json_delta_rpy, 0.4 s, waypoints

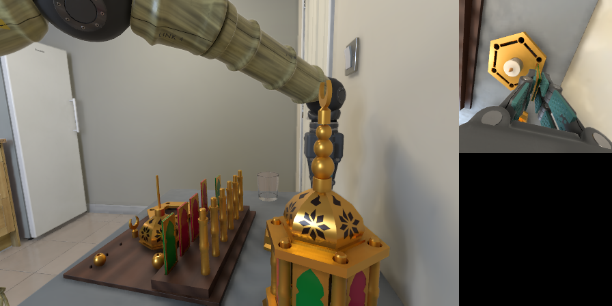R 1007 -186 137, -1 0 -100, 89 -45 -1, 10. Base. Camera 637 -674 334, 27 95 -16, 96 -28 -3

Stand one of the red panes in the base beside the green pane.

{"arm": {"position": {"x": -21.9, "y": 6.7, "z": 62.1}, "grip": 0.13}, "base": {"forward": 0.2, "left": 0.0, "turn_left": 0.0}}
